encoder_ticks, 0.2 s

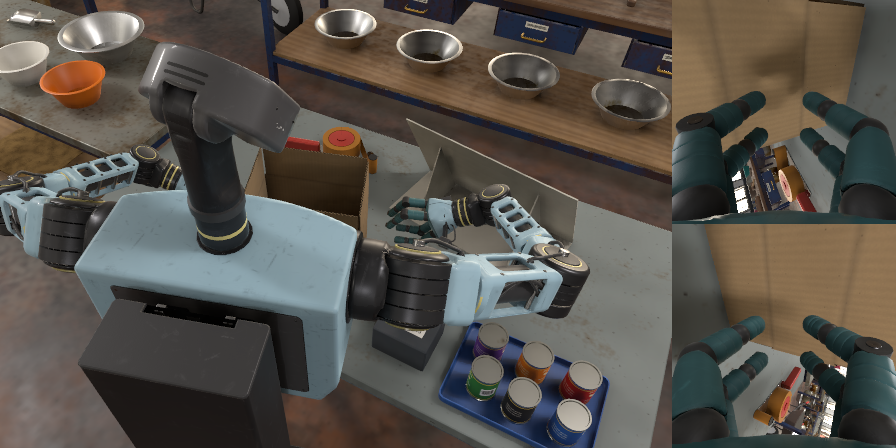R joints 48 55 -69 73 141 -68 -103, 480 -184 924, -4 90 -43, -1 43 90, 30, tips 19 -23 131, 19 23 131, -19 23 131, -19 -23 131. L joints 46 59 -70 79 143 -63 -103, 470 190 925, 1 -90 -43, -1 43 -90, 30, tips 19 23 131, 19 -23 131, -19 -23 131, -19 23 131. Torso joints 763. Base. Camera -373 -235 1839, 67 15 -73, 20 -98 -1
2591,2668,1258,2883,3654,1279,876,30,19,-23,131,19,23,131,-19,23,131,-19,-23,131,2568,2722,1253,2952,3679,1334,875,30,19,23,131,19,-23,131,-19,-23,131,-19,23,131,763,0,0,2048

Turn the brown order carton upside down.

2582,2667,1261,2880,3660,1283,866,30,19,-23,131,19,23,131,-19,23,131,-19,-24,130,2561,2720,1255,2947,3683,1338,864,30,19,23,131,19,-24,131,-19,-24,131,-19,23,131,763,0,0,2048
